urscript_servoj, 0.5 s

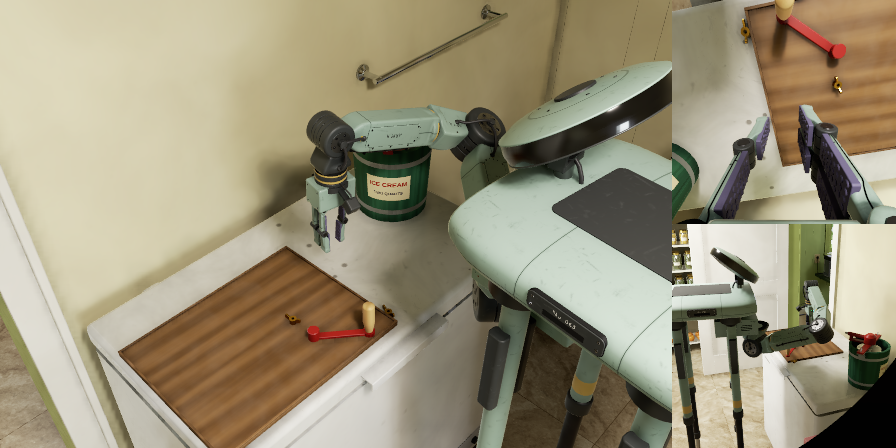R joints 40 108 -60 118 -61 104 -91, 560 155 180, 4 3 -100, 4 100 3, 31. Torso joints 613. Base. Camera -339 749 1067, 65 -44 -62, -59 -81 -4
servoj([0.6901, 1.8879, -1.0515, 2.0534, -1.0681, 1.8203, -1.5864])
rq_move(189)
set_torso([0.613])
set_base([0.000, 0.000, 0.0000])

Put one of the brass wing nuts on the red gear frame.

servoj([0.4178, 1.8550, -1.2783, 2.0072, -1.1842, 1.7000, -1.8905])
set_base([0.000, 0.000, -0.0001])
